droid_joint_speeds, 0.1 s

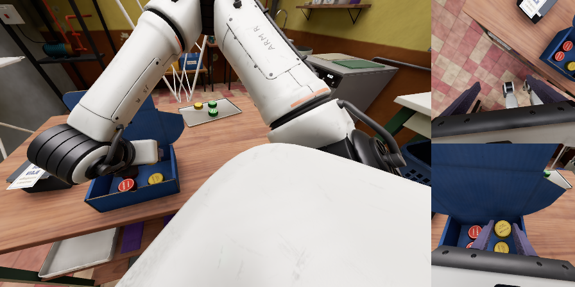R joints 127 21 -124 123 -96 91 -36, 445 -213 890, 44 -52 -73, -76 -65 0, 51. L joints 115 35 -88 94 -68 104 -118, 441 155 1001, 0 0 -100, 0 -100 0, 128. Torso joints 240. Base. Head -57 43. Camera 115 -70 1214, 40 -61 -68, -84 -54 0

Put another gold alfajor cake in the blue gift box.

[-0.29, -0.07, -0.20, -0.05, -0.31, -0.12, 0.19, 0.61, 0.00, 0.00, 0.00, 0.00, 0.00, 0.00, 0.00, 0.00, 0.000, 0.000, 0.000, 0.00, 0.00, 0.00]
